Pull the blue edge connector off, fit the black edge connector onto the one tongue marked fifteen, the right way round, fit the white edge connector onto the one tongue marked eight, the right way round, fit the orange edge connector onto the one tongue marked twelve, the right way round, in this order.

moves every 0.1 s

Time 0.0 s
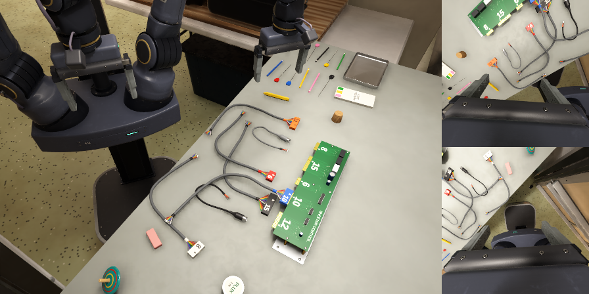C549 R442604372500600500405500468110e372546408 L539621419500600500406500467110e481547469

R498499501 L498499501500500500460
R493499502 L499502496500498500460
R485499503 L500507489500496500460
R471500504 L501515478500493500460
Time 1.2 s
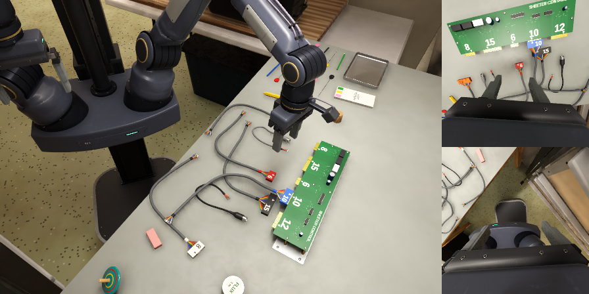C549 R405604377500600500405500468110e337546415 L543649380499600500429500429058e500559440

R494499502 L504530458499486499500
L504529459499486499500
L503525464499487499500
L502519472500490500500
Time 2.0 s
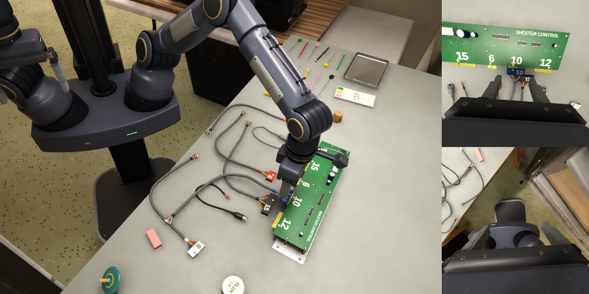C549 R404604377500600500405500468110e336546416 L545664360500600500448500414058e505573419

hold
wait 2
L499498501
R498499501 L499498502
L499498502
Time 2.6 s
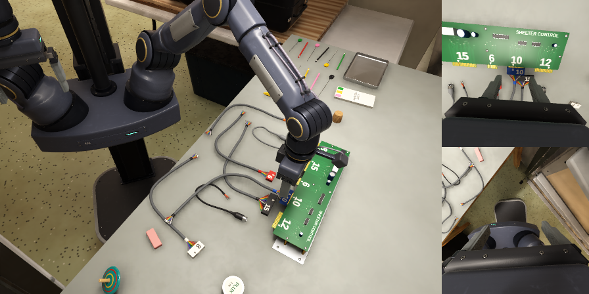C549 R404604377500600500405500468110e336546416 L545663360500600500448500415058e505573419

hold
hold
L499500500
L499508500
L499517500500499500500
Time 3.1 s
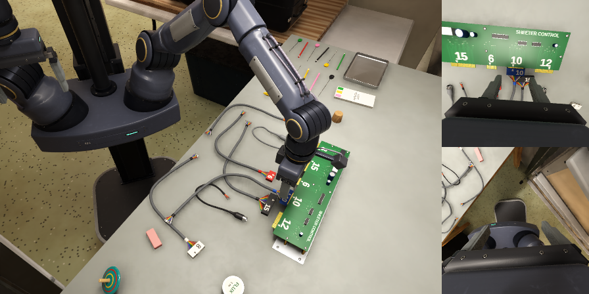C549 R404604377500600500405500468110e336546416 L545666360500600500448500415058e505573419

L499524500
L499524500
L499520500
L499515501
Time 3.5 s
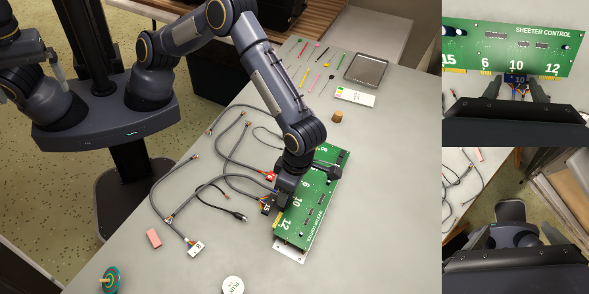C549 R404604377500600500405500468110e336546416 L545675359500600500449500414058e507577416

L499508501
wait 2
L499499501500500500460
L499499501500500500460
L499499500500500500460
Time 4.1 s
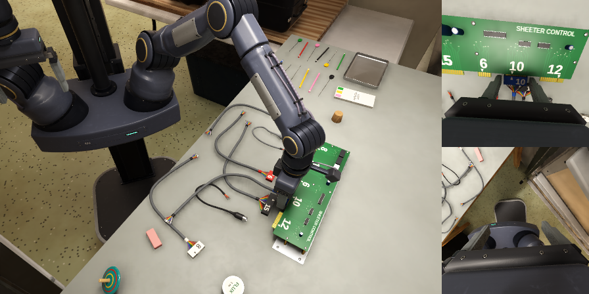C549 R404604377500600500405500468110e336546416 L545677360500600500449500414058e507578416

L499499500
L499499500500500500460
L499499500500500500490
L499499500500500500490
L499499500499500500490
hold
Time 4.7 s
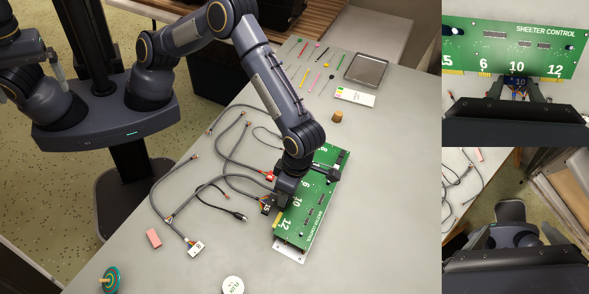C549 R404604377500600500405500468110e336546416 L545677360500600500449500414047e507578416

hold
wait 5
L494499503
L490499505
L486499508
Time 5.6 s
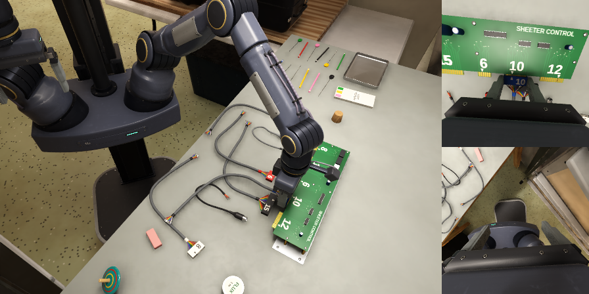C549 R404604377500600500405500468110e336546416 L545677360502600499449500414047e507577416

L483499510
L488499507
hold
hold
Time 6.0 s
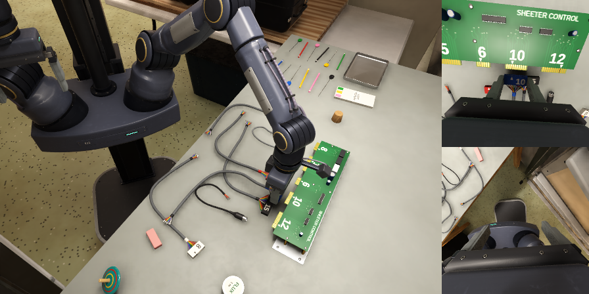C549 R403604377500600500405500468110e336546416 L541677362500600500449500414047e506575418

L500499501
hold
L498494500500501500500
L496487498500503500500
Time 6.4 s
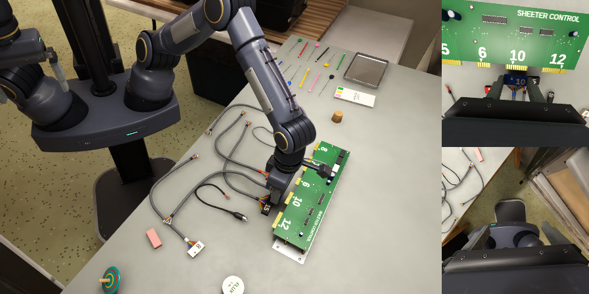C549 R404604377500600500405500468110e336546416 L541676362500600500449500414047e505574418

L492478493500507500500
L487471486500510500500
L482473477500512500500
L477482469501513500500
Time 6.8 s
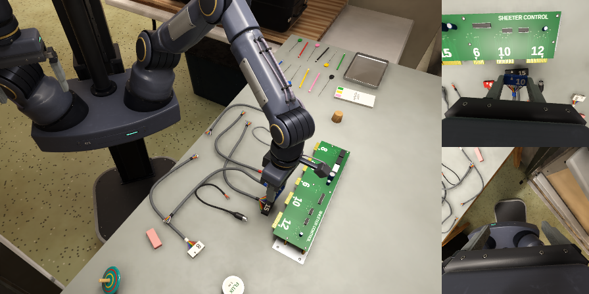C549 R404604377500600500405500468110e336546416 L536666356500600499438499422047e502572418

L475496466501513500500
L477509467500513500500
L482521474499513500500
L488532484500512500500
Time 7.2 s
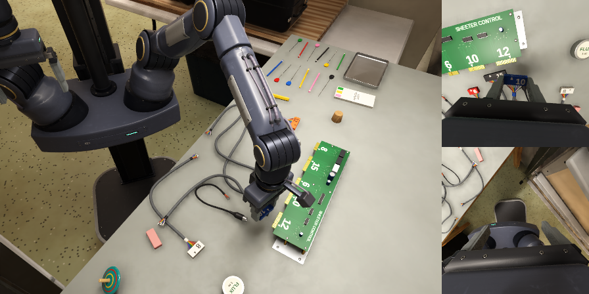C549 R404604377500600500405500468110e336546416 L527669343500600500424500435047e500577409

L493533492500509500500
L497528497499506500500
L498520499499504500500
L499515501
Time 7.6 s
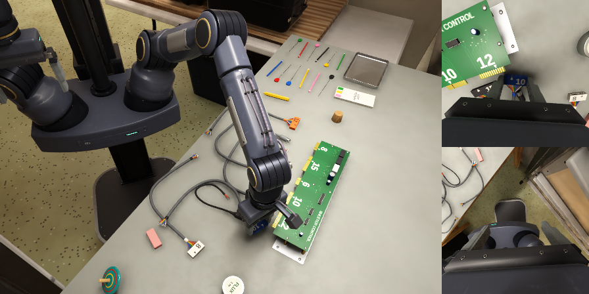C549 R404604377500600500405500468110e336546416 L526681340500600500418500443047e501584404

L499509501500500500513
hold
hold
hold
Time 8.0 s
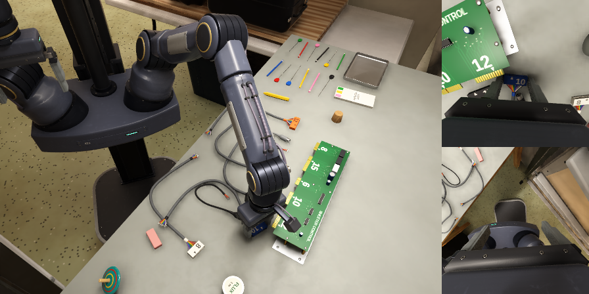C549 R404604377500600500405500468110e336546416 L525684340500600500418500443060e502585404

hold
hold
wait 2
L500492501
L500484501
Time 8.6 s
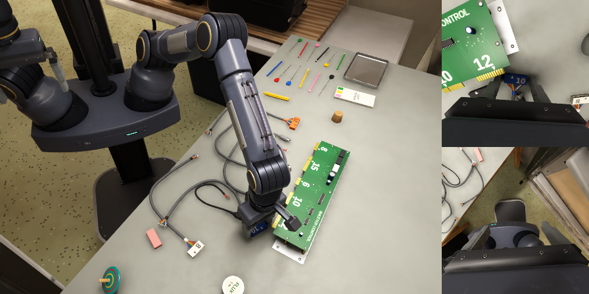C549 R404604377500600500405500468110e336546416 L526682340500600500418500443060e501585404

L500476502500496500500
L502471505500491500518
L505472510500486500500
L506478515500484500500
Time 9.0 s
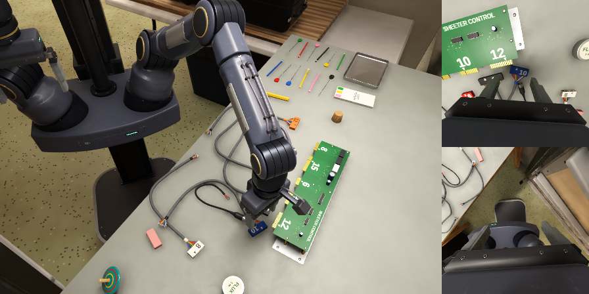C549 R404604377500600500405500468110e336546416 L527671343500600500427500432071e500579407

L508487520500484500500
L511494525500484500500
L513499528500483500500
L512500526500484500500
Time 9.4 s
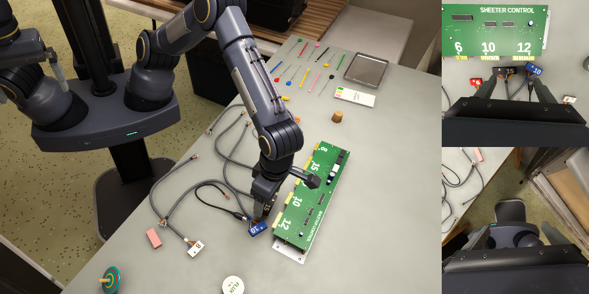C549 R404604377500600500405500468110e336546416 L532669353500600500445500416078e500573414

L510500521500488500500
L506499514500492500500
L503499508e504500505
hold
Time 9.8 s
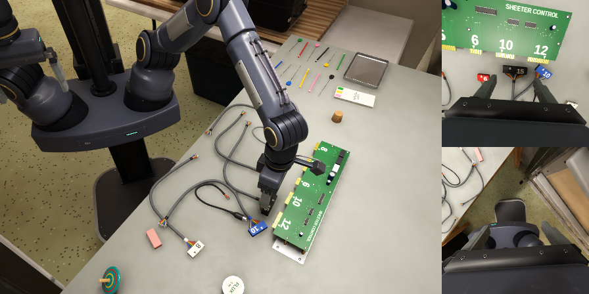C549 R404604377500600500405500468110e336546416 L534669358499600500454500411078e501571417

hold
hold
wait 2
L499506500
L499513500
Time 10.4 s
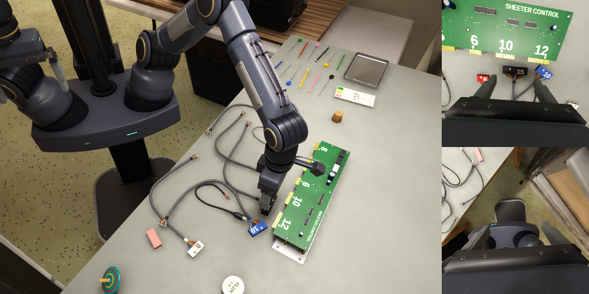C549 R404604377500600500405500468110e336546416 L534671358500600500453500411078e502572417

L499520501
L499522501
L499521502
L499518501
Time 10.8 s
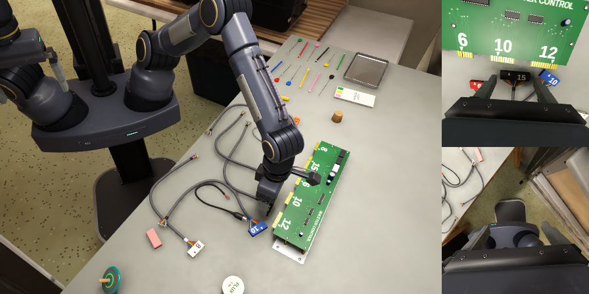C549 R404604377500600500405500468110e336546416 L534680358499600500454500411078e503575414

L500514501
L500510501
L499505501
hold
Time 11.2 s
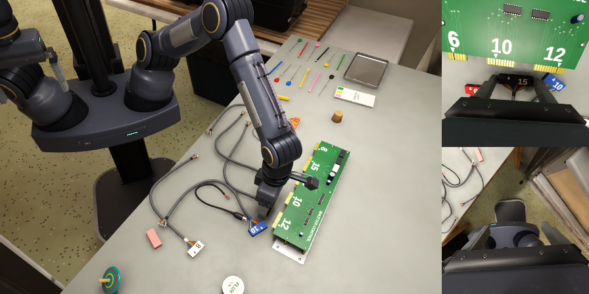C549 R404604377500600500405500468110e336546416 L534684358499600500454500411078e504578413

hold
L500499500500500500460
L500499500500500500460
L499499501500500500460
L499499501
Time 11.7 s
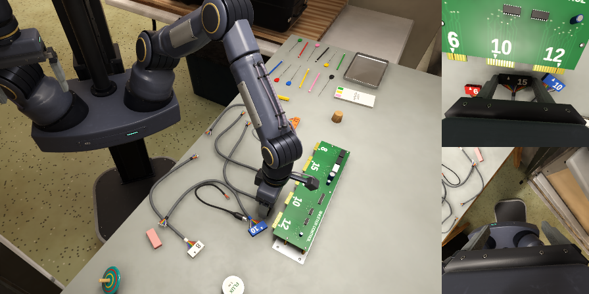C549 R404604377500600500405500468110e336546416 L534684358499600500454500411067e504578413

L499499501500500500460
L499499500500500500490
L499499501500500500490
L499499501500500499490
hold
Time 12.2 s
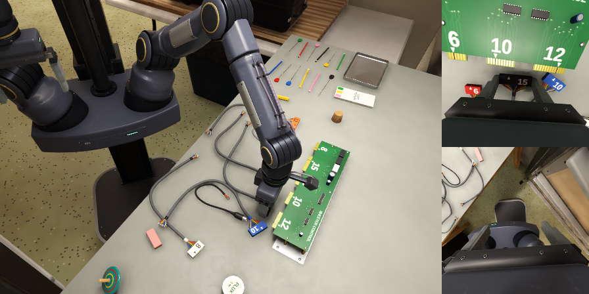C549 R404604377500600500405500468110e336546416 L534684358500600500453500411067e504578413

L499499500500500500500
hold
hold
hold
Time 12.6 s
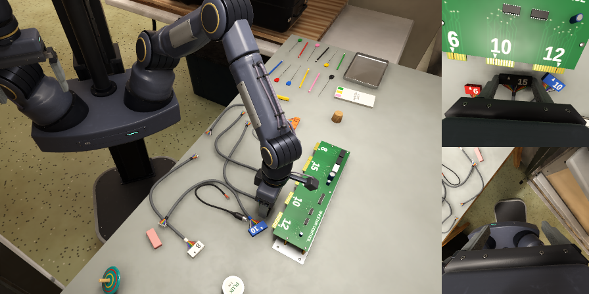C549 R404604377500600500405500468110e336546416 L534684358500600500454500411067e504578413

L496493507500497500500
L492485514500494500500
L487473522500491500500
L485464526500489500500
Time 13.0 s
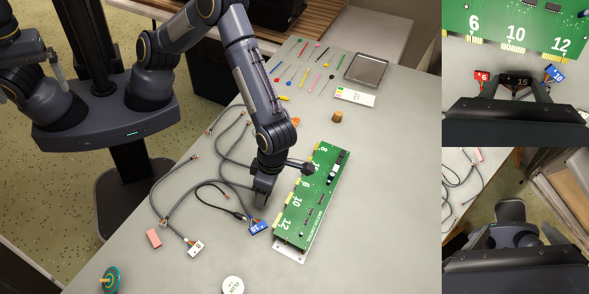C549 R404604377500600500405500468110e336546416 L531677364500600500462500407067e502571417

L486456524500491499500
L489453520500495498500
L492449513499499497500
L496447508499501497500
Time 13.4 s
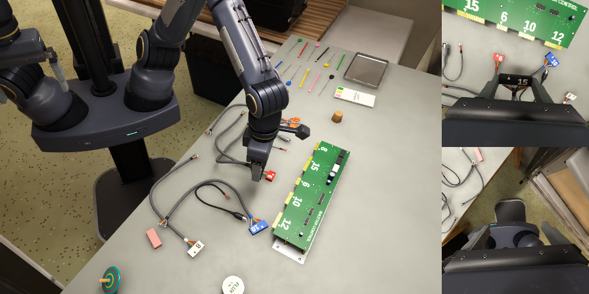C549 R404604377500600500405500468110e336546416 L527657371504600498468500405067e494559430

L498444504499502497500
L499443502499503496500
L499443502499503496500
L500444502499503496500
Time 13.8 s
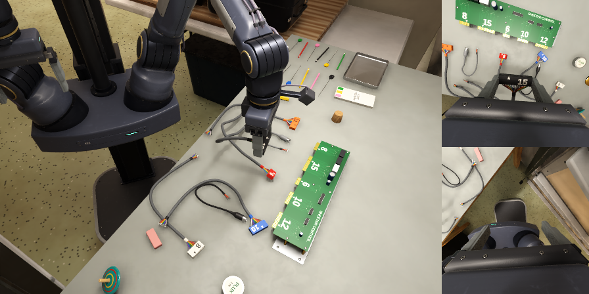C549 R404604377500600500405500468110e336546416 L527633372509600496464500407067e489552440

L501445503499502497500
L503450506499502496500
L506456512499503496500
L507464517499504497500
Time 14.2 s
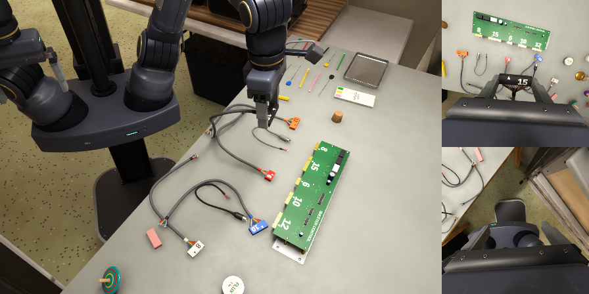C549 R404604377500600500405500468110e336546416 L529614375514599494461500408067e486550448

L510471524500507500500
L512478530502511502500
L516487537504513504500
L519494541504514505500
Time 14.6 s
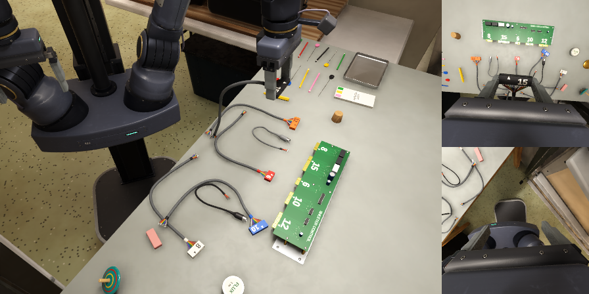C549 R404604377500600500405500468110e336546416 L534606388510599495447501415067e485549456

L520502543504514505500
L520508544504515505500
L519515539504515505500
L517520532503514504500
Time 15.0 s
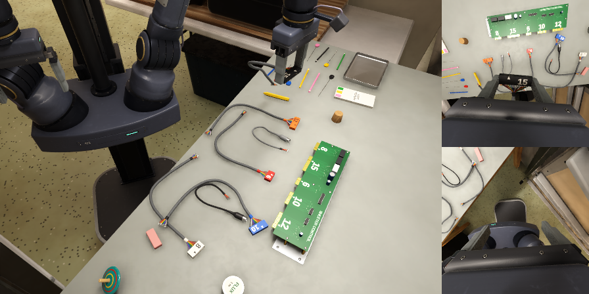C549 R404604377500600500405500468110e336546416 L543611405502600498430500429067e485549460

L516525522503507503500
L514530514502500501500
L513537504501496500500
L510541496500494500500
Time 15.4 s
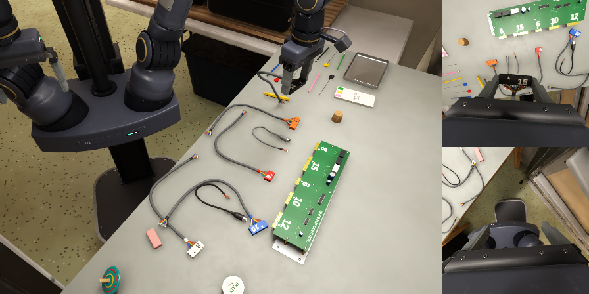C549 R404604377500600500405500468110e336546416 L549625409499600500429500429067e488550457

L508546490500493500500
L507549486500493499500
L507550483499493499500
L507551482499493500500
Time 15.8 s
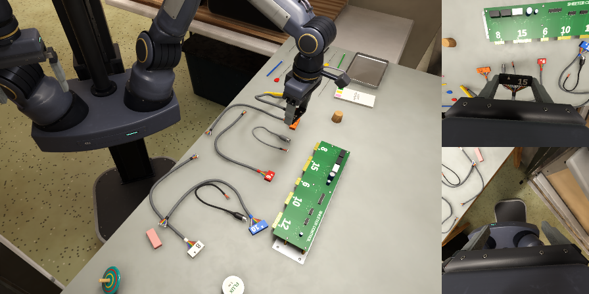C549 R404604377500600500405500468110e336546416 L553646403500600500437500422067e495554447

L507552483500493500500
L507551483500493499500
L506548483499493499500
L506543485499494500500
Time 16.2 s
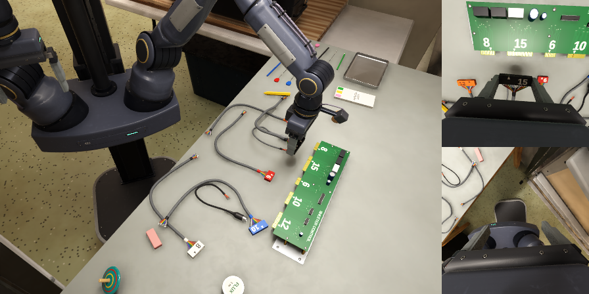C549 R404604377500600500405500468110e336546416 L556667395499600500446500416067e503563435

L506533488500495500500
L506522490
L506511493500498499500
L506506495
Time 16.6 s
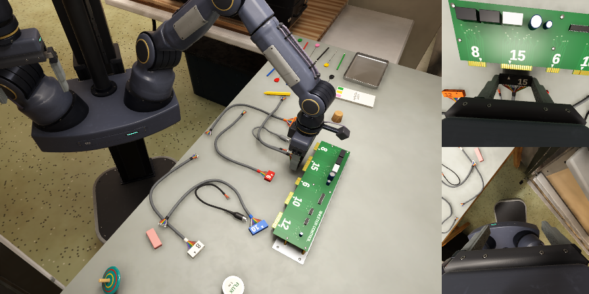C549 R404604377500600500405500468110e336546416 L559676391500600501449500414067e508570428

L504502498
hold
hold
hold
L500499499
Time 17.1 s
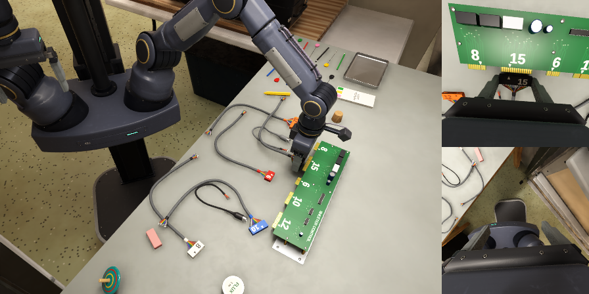C549 R404604377500600500405500468110e336546416 L560677391500600500449500414067e508571427

L501499498
L502499498
L502498499
L503498499
